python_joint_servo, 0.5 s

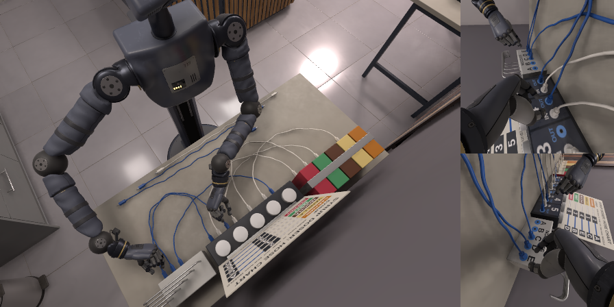R joints 41 69 -62 76 -30 31 26, 610 -426 954, 81 -6 -58, 7 100 -1, 12, tips 16 27 124, 16 66 126, 7 44 70, -10 41 64, -22 40 57. L joints 32 2 -55 89 1 -50 -34, 581 -112 953, 77 13 -62, -16 99 0, 12, tips 15 -28 124, 15 -67 126, 7 -42 72, -10 -40 63, -22 -40 56. Torso joints 799. Base. Camera 718 -151 1937, -34 18 -92, 52 85 -2
right.servo_j([0.714, 1.197, -1.088, 1.322, -0.519, 0.537, 0.458])
right.gripper.move(0.012)
right.move_thumb(0.016, 0.027, 0.124)
right.move_index(0.016, 0.066, 0.126)
right.move_middle(0.007, 0.044, 0.070)
right.move_ring(-0.010, 0.041, 0.064)
right.move_little(-0.022, 0.040, 0.057)
left.servo_j([0.551, 0.039, -0.962, 1.552, 0.015, -0.871, -0.600])
left.gripper.move(0.012)
left.move_thumb(0.015, -0.028, 0.124)
left.move_index(0.015, -0.067, 0.126)
left.move_middle(0.007, -0.042, 0.072)
left.move_ring(-0.010, -0.040, 0.063)
left.move_little(-0.022, -0.040, 0.056)
torso.move(0.799)
base.move(0.000, 0.000, 0.000)

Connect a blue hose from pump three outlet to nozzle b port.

right.servo_j([0.243, 1.363, -0.734, 1.764, -0.319, -0.039, 0.330])
right.gripper.move(0.013)
right.move_thumb(0.016, 0.028, 0.124)
right.move_middle(0.006, 0.044, 0.074)
right.move_ring(-0.010, 0.041, 0.066)
right.move_little(-0.021, 0.039, 0.059)
left.servo_j([0.392, 0.031, -0.958, 1.784, -0.339, -1.103, -0.469])
left.move_thumb(0.016, -0.028, 0.124)
left.move_index(0.015, -0.066, 0.126)
left.move_middle(0.006, -0.043, 0.074)
left.move_ring(-0.010, -0.040, 0.066)
left.move_little(-0.022, -0.040, 0.058)
